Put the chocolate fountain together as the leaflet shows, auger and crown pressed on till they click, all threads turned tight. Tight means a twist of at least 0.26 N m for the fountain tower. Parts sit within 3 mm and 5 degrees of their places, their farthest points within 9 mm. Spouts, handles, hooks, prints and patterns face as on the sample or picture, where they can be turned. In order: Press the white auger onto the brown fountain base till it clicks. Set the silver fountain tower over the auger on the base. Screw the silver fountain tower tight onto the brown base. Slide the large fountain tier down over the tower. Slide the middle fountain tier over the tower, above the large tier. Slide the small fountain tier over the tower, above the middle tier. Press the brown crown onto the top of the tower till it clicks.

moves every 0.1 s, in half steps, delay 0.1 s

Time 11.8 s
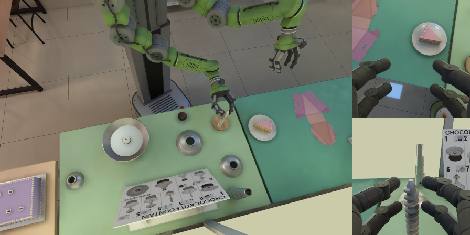C567 R566711350523507403403500477026t518479646i518521646m482521646r482479646e481673411 L629682394520587454408500460053t518535647i518466647m482466647r482534646e554660453

Rt500504500i500496500m500496500r500504500
Rt500504500i500496500m500496500r500505500
Rt500504500i500496500m500496500
Rt500504500i500496500m500501500r500499500
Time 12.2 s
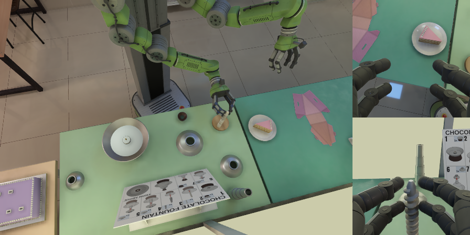C567 R566711350523507403403500477015t518485646i518516646m482517647r482484647e481673411 L629682395520587454408500460053t518535647i518466647m482466647r482534646e554660453

Rt500504501i500496501r500499500
Rt500504500i500496500
Rt500502500i500498500
Rt500503498i500495497m500494498r500506498
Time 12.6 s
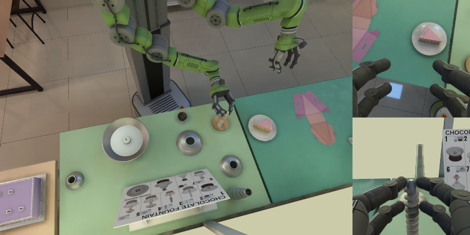C567 R566711350523507403403500477009t518488647i518513647m482518647r482483647e481673411 L629682394520587454408500460053t518535647i518466647m482466647r482534646e554660453

Rt500504498i500492497m500491498r500509497
Ri500492497m500492498
R496494499t500506498i500491497m500492498r500509497
R496484499i500491496m500491497
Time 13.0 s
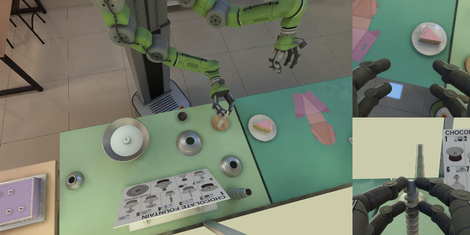C567 R566711350523508403403500477007t518489646i518512646m482516646r482485646e481673411 L629682395520587454408500460053t518535647i518466647m482466647r482534646e554660453

R496468499r500510497
R494452501
R483444494498504500500t500506497i500491496
R467450484498510500500t500507497i500489496m500489496r500511496
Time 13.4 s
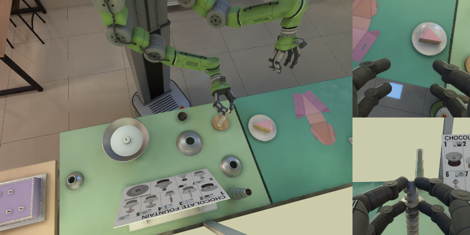C567 R565704349523508403403500477006t518489646i518511646m482516646r482485647e479673411 L630682394520587454408500460053t518535647i518466647m482466647r482534646e554660453

R449456473498518500500t500508496i500488495m500488495r500513495
R433458463500522500500i500487495m500487495
R420456456500526500500
R413454452498528500500
